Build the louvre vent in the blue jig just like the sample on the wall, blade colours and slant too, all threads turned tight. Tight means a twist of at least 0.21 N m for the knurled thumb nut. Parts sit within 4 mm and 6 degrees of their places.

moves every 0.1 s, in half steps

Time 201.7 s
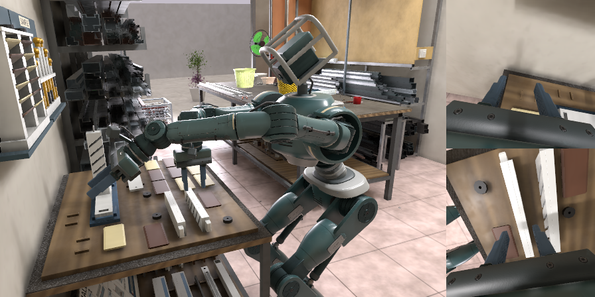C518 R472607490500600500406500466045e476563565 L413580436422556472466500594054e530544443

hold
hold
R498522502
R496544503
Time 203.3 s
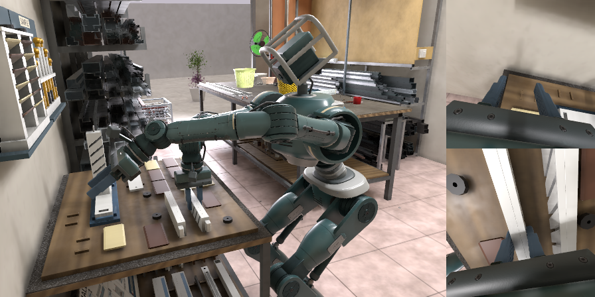C518 R471625491499600500406499466023e476572566 L413580436422556472466500594054e530544443

hold
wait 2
L515508494508496497492
L534520487519494491500
L563536477538488482500
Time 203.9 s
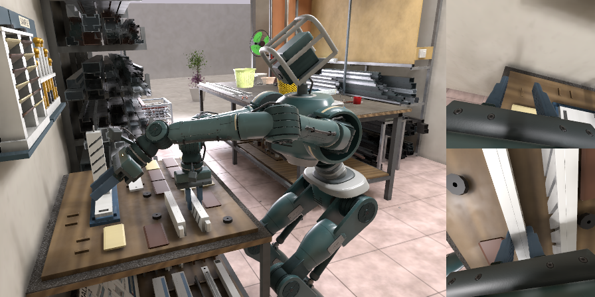C518 R471625491499600500406499466023e476572566 L416582434424559474464495593046e532544441

L587548475553484476500
L602556481560482471500
L609556496564482468500e559520451
L607552513566484466500e557520459
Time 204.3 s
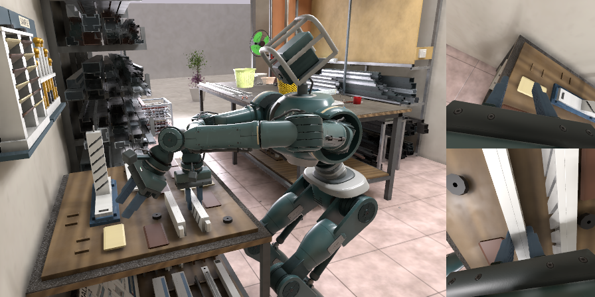C518 R471625491499600500406499466023e476572566 L436592431439579494450467580046e544548430

L605546525568486466500e553524464
L603540539567488464500
L600530548567490464500
L597520556568492466500
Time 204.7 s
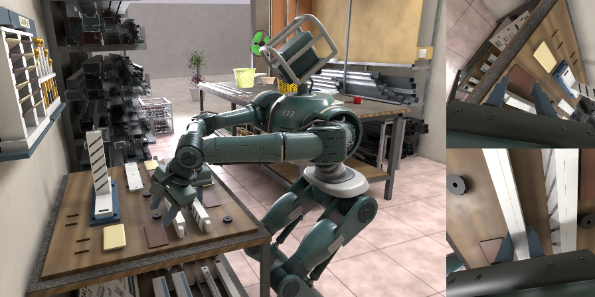C518 R471625491499600500406499466023e476571566 L457600438458586530433449554046e554553424

L592510561568494466500
L589496566570496465500
L583486567570498465500e534526487
L578476563570500467500
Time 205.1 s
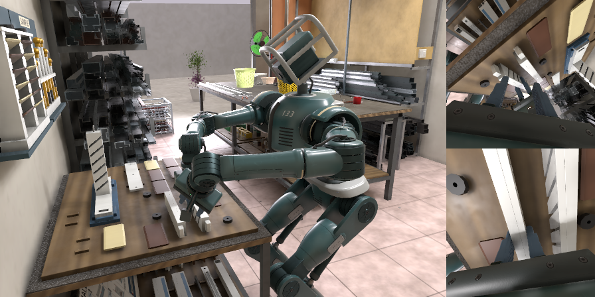C518 R471625491499600500406499466023e476571566 L475600451475570567420446526046e563560420

L574468560570504467500
L568460553570506469500
L563454545571506471500
L556448536571506471500
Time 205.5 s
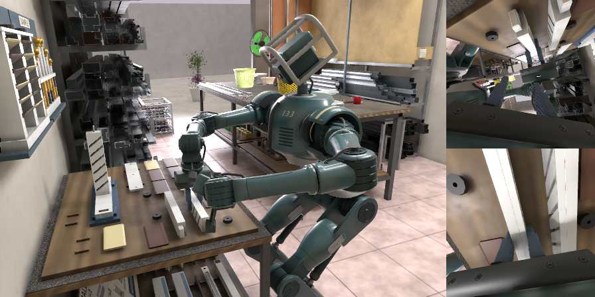C518 R471625491499600500406499466023e476571566 L489592462489532594410458504046e569566418

L550446525571508473500e520526497
L542446510571508475500e512524498
L536448497573508477500e512526500
L528454484574508479500e506530501
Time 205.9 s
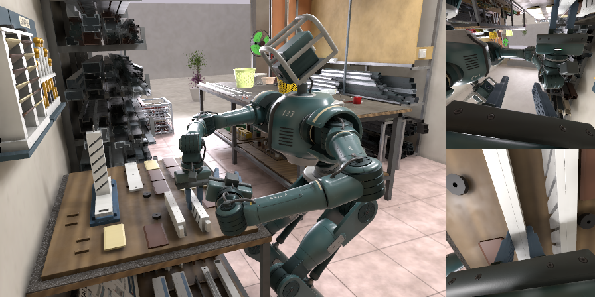C518 R471625491499600500406499466023e476571566 L498581465496483599403476492046e573572418

R500496500 L520458471572506481500
R500478500 L512470460572506481500
R502456500498500500500 L507480448574504483500
R511432492493502497500 L499496437574502483500
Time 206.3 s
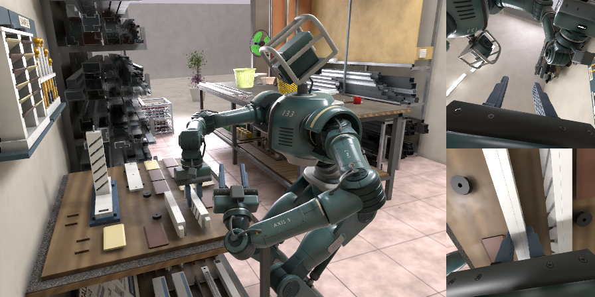C518 R471621490499600499406499466023e476569566 L502574457495437577401494488046e573579418

R524416482485504494500 L493512428572498483500
R550410458468510487500 L489530423571496486500
R575410432450516479500 L485544425567494486500e488560518
R582416413442520474500 L485540442551494490500e494554517
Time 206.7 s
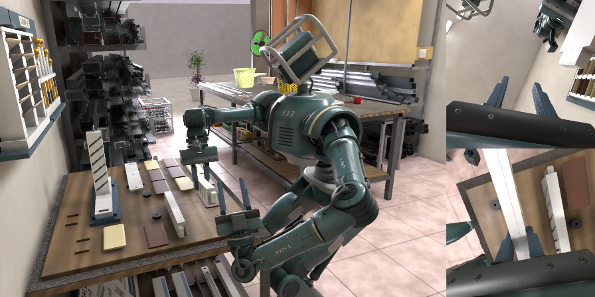C518 R480603482507597478404501473023e475565568 L500580442485408537401511488046e571589421

R578420401439522473500 L492528461533496493500e504542514
R567430391437522473500 L495514481516498498500
R554442385440520475500
R535462406452514479500
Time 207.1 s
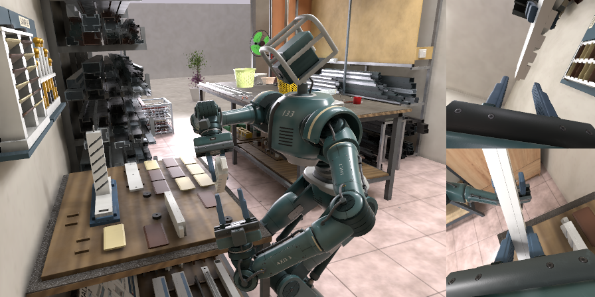C518 R495588461518576438402511485023e476570565 L498584436482404522402516488046e571595423

R516478433468510487500
R503492465483506494500
hold
hold
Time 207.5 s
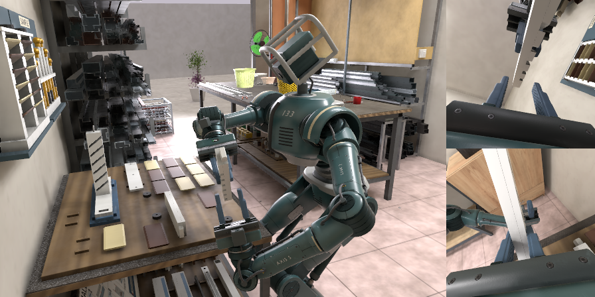C518 R497585452519565426402515488023e478574563 L498584436482404522402516488046e571595423

hold
hold
L498486502e508500499
L497472505e514500498
L495458509
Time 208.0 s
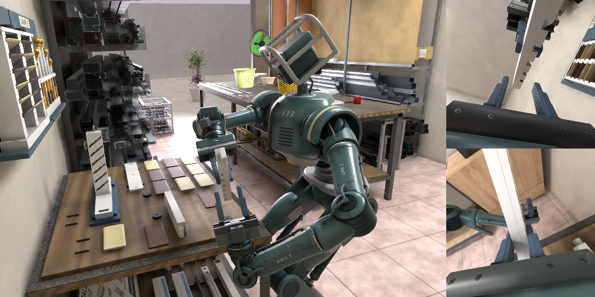C518 R497585452519565427402515488023e478574563 L498581437482404522402516488046e572595423

L491454509
L492450511
L492450511
L491454509
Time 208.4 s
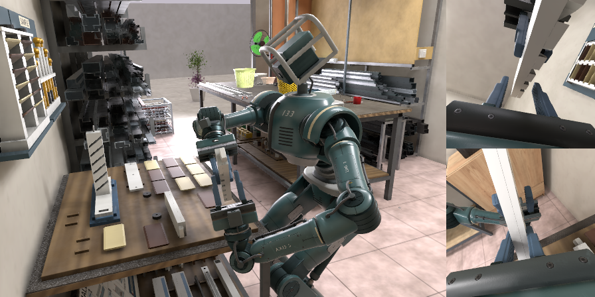C518 R497586452519565427402515488023e478574563 L496571439482404522402515488046e574592421

L493464507
L497480505
hold
hold
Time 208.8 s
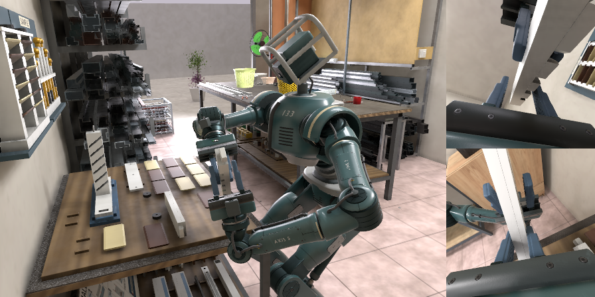C518 R497586452519565427402515488023e478574563 L495566440482404523402516488046e574590421

L500502500500500500464
hold
hold
hold
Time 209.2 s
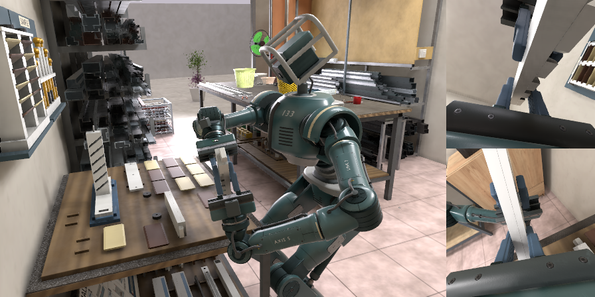C518 R497585452519565427402515488023e478574563 L495566440482404523402516488023e574590421

hold
hold
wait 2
R500500500498500500522
hold
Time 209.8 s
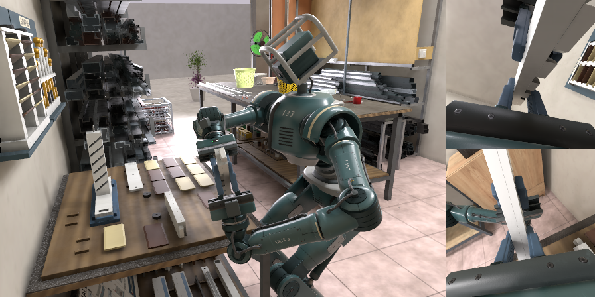C518 R497585452519565426402515488027e478574563 L495566440482404523402515488023e574590421

hold
L500498500
hold
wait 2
R500498502
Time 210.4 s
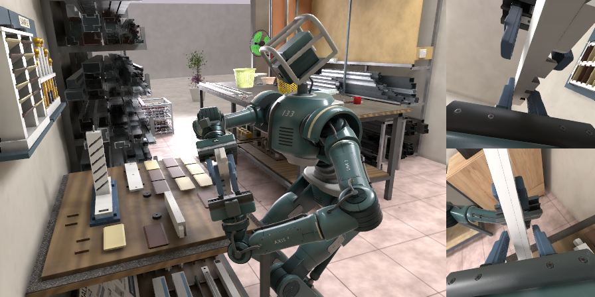C518 R497585452519565426402515488045e478574563 L495566440482404523402516488023e574590421

R499490510
R496478525
R490458540e485490524 L502506502496500503500
R487436550 L508518503490500503500
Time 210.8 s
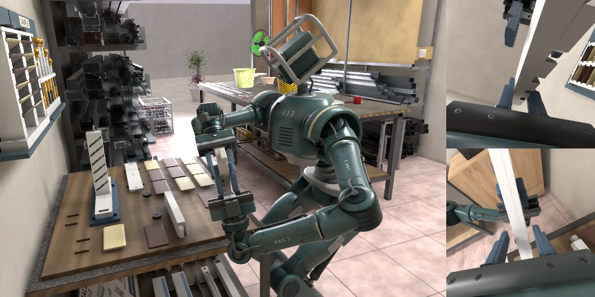C518 R496581456519565426402515488045e476573566 L496567440483404524402515488023e574591421

R490410542 L519506517477502507500
R497384523 L527472545453504513500
R503368506 L529450562436502518500
R504364501 L524456567428500519500e516446485
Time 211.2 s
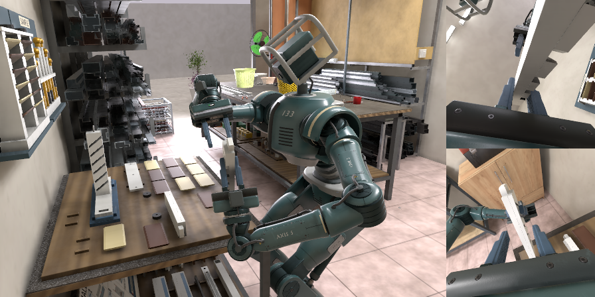C518 R495559462519565426402515488045e475560567 L500563448491414551401503487023e576586419

R502384502 L516474564426498517500e510450488
R502414502 L506492558424496517500e509458493
R502450500 L497510547424494517500e503466495
R500478498 L487524534426492517500e495466497
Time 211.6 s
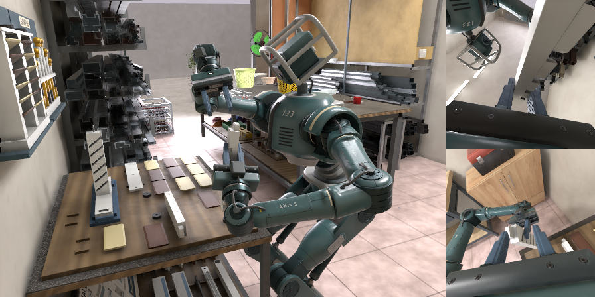C518 R495539462519565426402515488045e480547563 L502561460497453588402484488023e578577417

L475536524425490515500
L467546511426488517500
L462552500426488517500
L456556486426488517500
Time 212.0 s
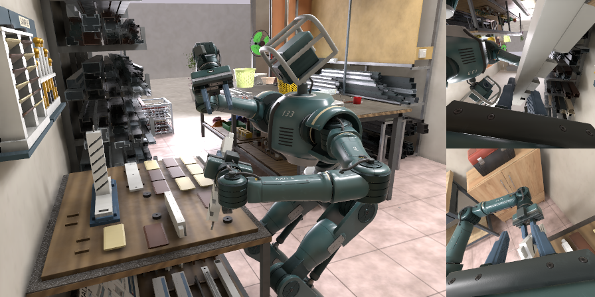C518 R495539462519565426402515488045e480547563 L496570463492503600406467493023e575571417

L448556477426490519500
L442556466424490519500
L437554459424492521500e467466507
L432550453427494523500e465462509
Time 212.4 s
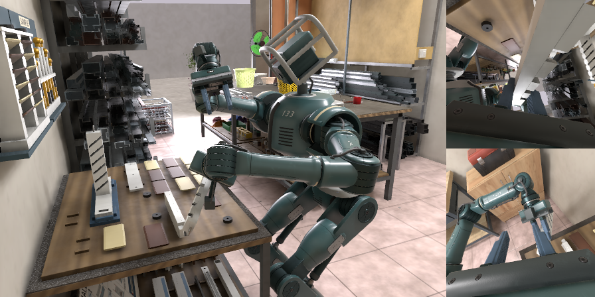C518 R495539462519565426402515488045e480547563 L484581456481552583411454508023e568565418

L426546450427498525500e461466512
L420540451425500527500e458472514
L413530460427504529500
L407524469428508531500
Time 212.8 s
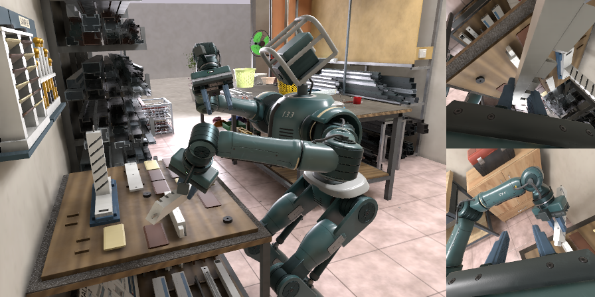C518 R495539462519565426402515488045e480547563 L468590447468582548421449534023e559559421

L397516485430512533500
L387512503432516534500
L380510524434520534500
L377510544439524535500
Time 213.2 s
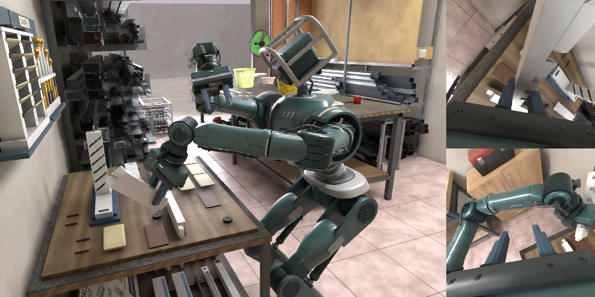C518 R495539462519565426402515488045e480547563 L445592446451587510437457565023e545555428

L380510564444524533500
L386512577452522529500
L393516585455518527500
L400520590459516522500
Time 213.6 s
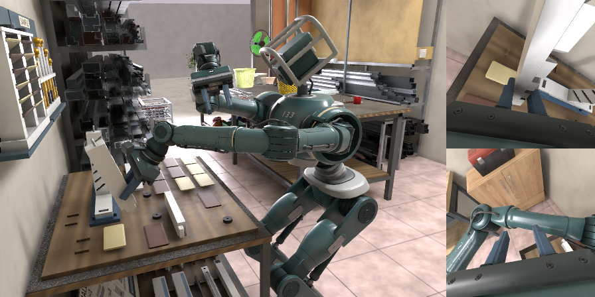C518 R495539462519565426402515488045e480547563 L421594460434574489456474586023e528555441

L407526593460514520500
L411532594460510516500
L425530584466506513500
L447524564475504510500
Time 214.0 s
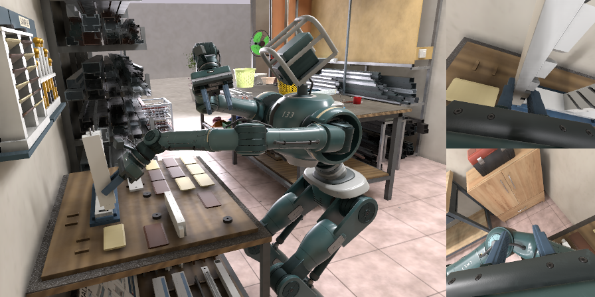C518 R495539462519565426402515488045e480547563 L402599478425561475465495594023e513559463

L471516537487502506500
L490510516494502501500
L499504504
L500500500500500500500
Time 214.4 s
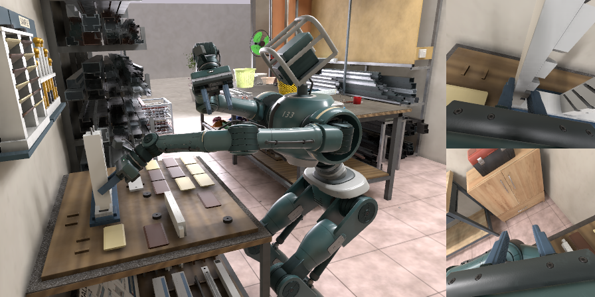C518 R495539462519565426402515488045e480547563 L398601483423557472466500594023e510561470

hold
L498504500500500502500
L494512501500502502500
L492520501500502502500
L496524501
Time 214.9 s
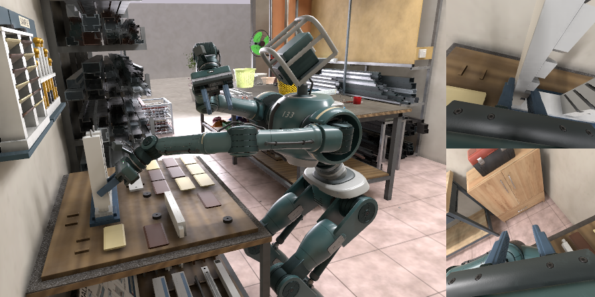C518 R495539462519565426402515488045e480547563 L397603483422557473467500594023e510562471

L500524500500500502500
L500520500
L500514500
hold
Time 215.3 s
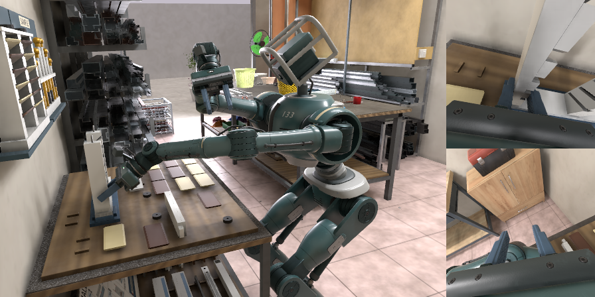C518 R495539462519565426402515488045e480547563 L397607483422556473467499594023e509565471

hold
hold
L500504500500500500522
hold
hold
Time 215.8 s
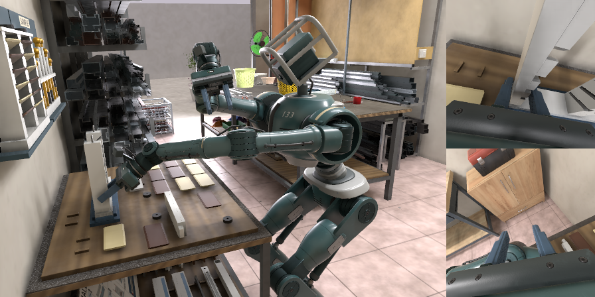C518 R495539462519565426402515488045e480547563 L397608483422556473467500594034e509565471

hold
hold
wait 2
L502498500
L511492504
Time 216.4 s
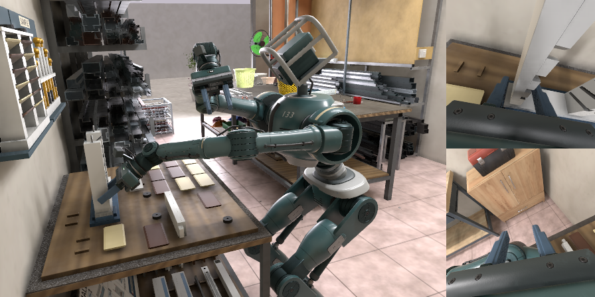C518 R495539462519565426402515488045e480547563 L397608483422556473467499594045e509565471

L525482508
L546472509
L567462504
L582468478e543448423
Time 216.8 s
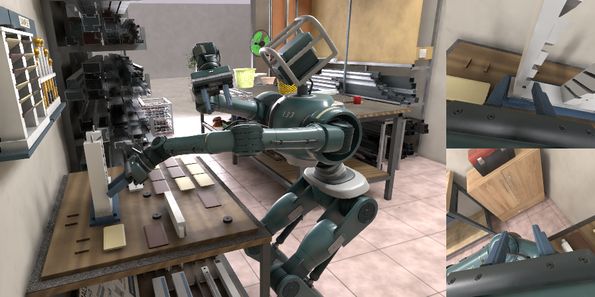C518 R495539462519565426402515488045e480547563 L406602484421556473467499594045e513558462

L586484437
R497508505 L576498402
R490524512502498502500 L561504382
R476546526503494504500 L540502373
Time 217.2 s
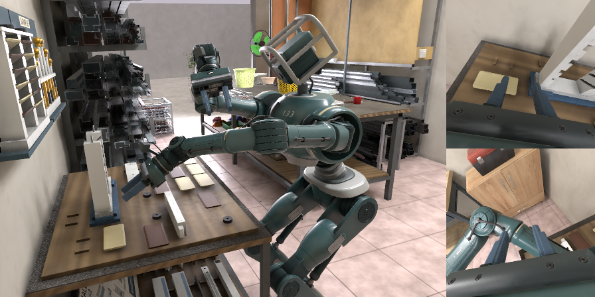C518 R494541463519565426402515488045e479549564 L422600467421555473467499594045e527553443

R459570538505492505500 L519504370
R446590546505492507500 L504502388
R443598549505490507500 L498500417
R442600547505490507500 L497500452
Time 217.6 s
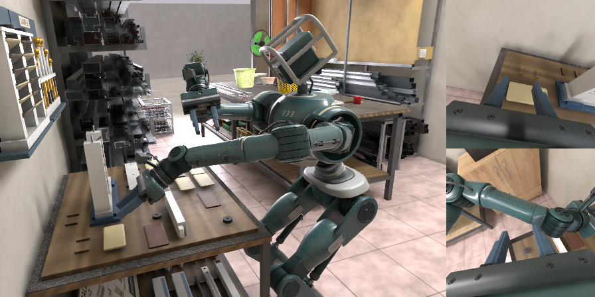C518 R484558472520568430402510482045e472560574 L424600444421556473467499594045e536554434

R440600543505490507500 L497502478
R437598542505490507500
R437600542505490507500
R437600542505492507500
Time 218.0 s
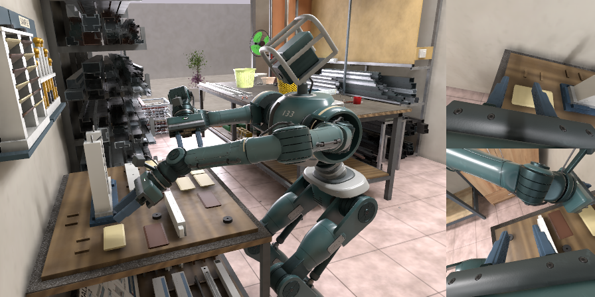C518 R472579481521572433403506475045e469573584 L424601442422556473467499594045e537554434

R437600540505492507500
R435600536505492509500
R436598534505490509500
R445580524505492507500
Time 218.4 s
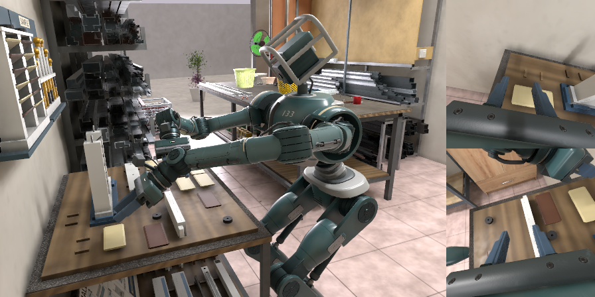C518 R458599488521575437405501469045e469582590 L424601442422556473467499594045e537554434

R457556510503494506500
R474532502503496504500
hold
hold
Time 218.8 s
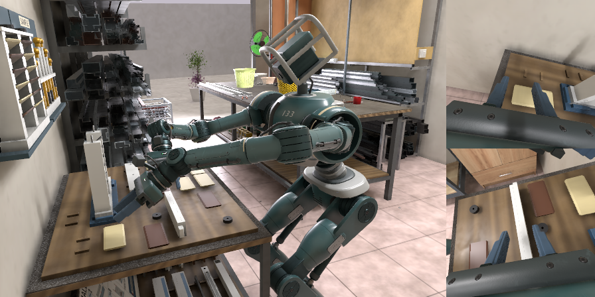C518 R452608490521577440406500466045e469584590 L424601442422556473467499594045e537554434

hold
hold
R503518492
R506538483
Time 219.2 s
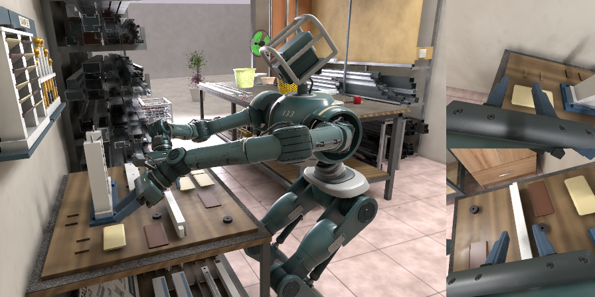C518 R453609489521577440406499466045e470585590 L424601442422556473467499594045e537554434

R507556479
R507560479
R507554481
R504540485500500502500
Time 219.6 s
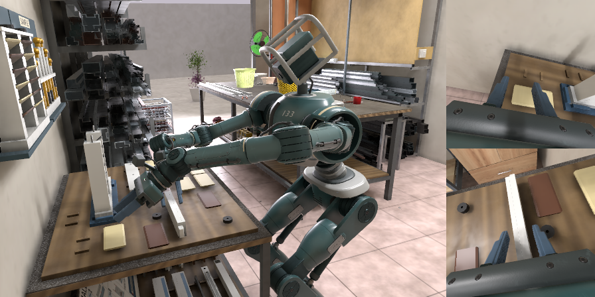C518 R454620485521577440406500466045e472590586 L424601442422556473467499594045e537554434

R501522492
hold
hold
R500498502500500500465
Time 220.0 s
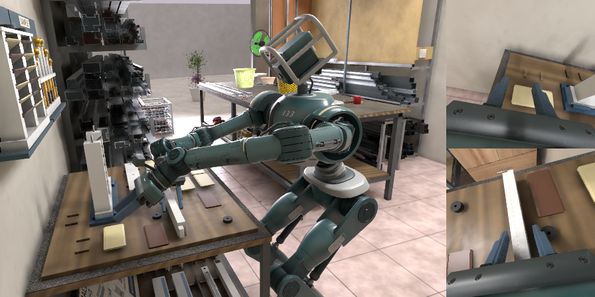C518 R454623484521577440406499466045e472591586 L424601442422556473467499594045e537554434

hold
R500500500
hold
hold
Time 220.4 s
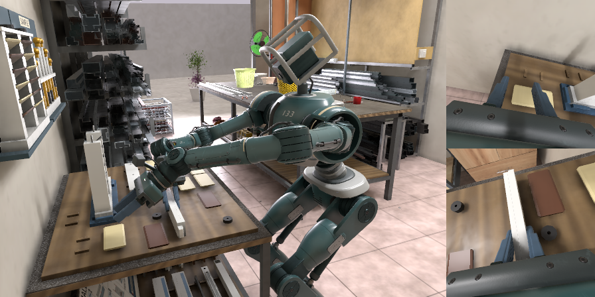C518 R454623484521577440406499466023e472591586 L424601442422556473467499594045e537554434

hold
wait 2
R500480500 L511492504
R502460502 L522480513
R505438509 L542462522
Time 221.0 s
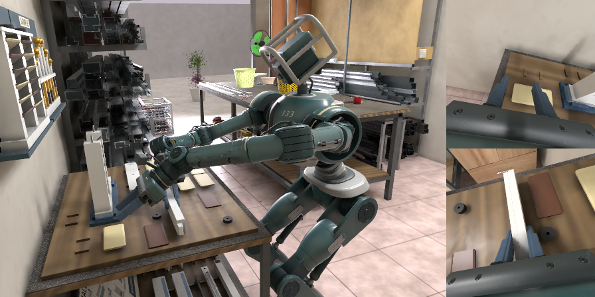C518 R454619484521577440406499466023e471589586 L426599443422556473467499594045e538553433

R512434525 L553454529
R525454563 L546460524
R539482599e495520606 L531472516
R546502619e506532622 L515486508
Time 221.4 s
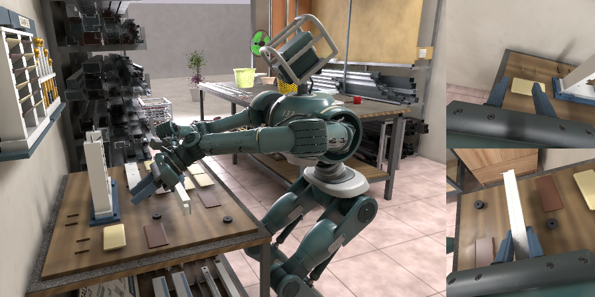C518 R459610496520577440406498467023e469588599 L435591448421556473467499594045e545549430

R548502616
R540502591 L500500502
R525502561
R513500530
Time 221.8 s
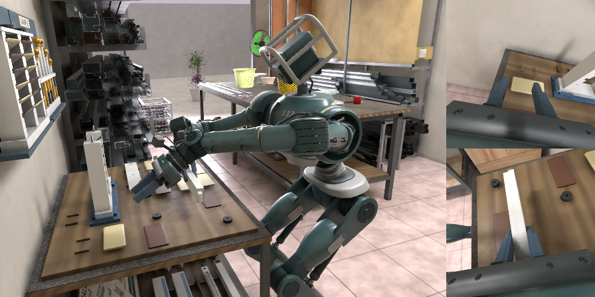C518 R467610515521577440406499466023e472591618 L436591448422556473467499594045e545549429

hold
hold
hold
R500500500 B500499500
B500496500
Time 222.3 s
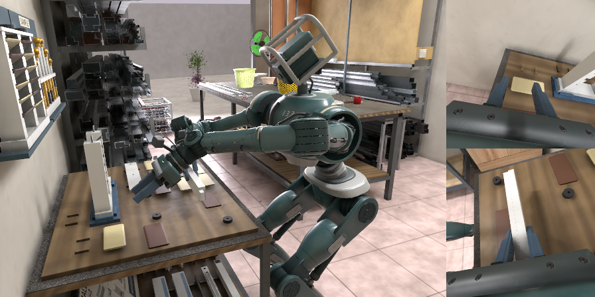C518 R468610517521577440406499466023e472591619 L436591448422556473467499594045e545549430

B500491500
B500485500
B500480500
B499475500
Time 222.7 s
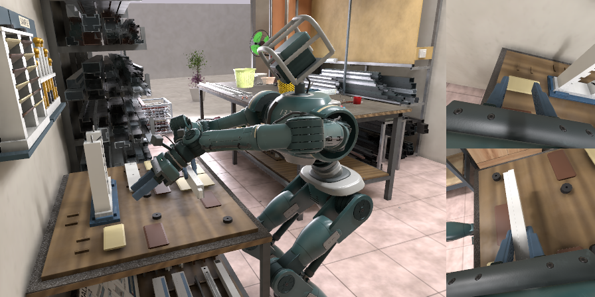C518 R466610522521577440406499466023e471591624 L434591453422556473467499594045e543549435

B499472500
B500469500
B500466500
B500464500
